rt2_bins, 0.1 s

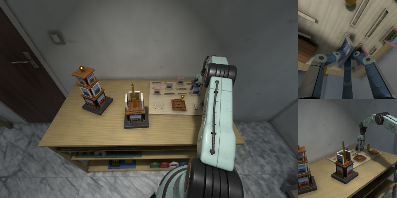R 437 -580 93, 15 -11 -98, 79 -58 18, 9, tips 0 -18 147, 8 5 147, -8 5 147. Base. Head -34 47. Camera 35 166 764, 56 -38 -74, -56 -83 0

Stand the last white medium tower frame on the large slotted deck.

0 128 128 130 128 128 128 255 128 130 127 127 128 127 129 128 127 128 128 128 128 128
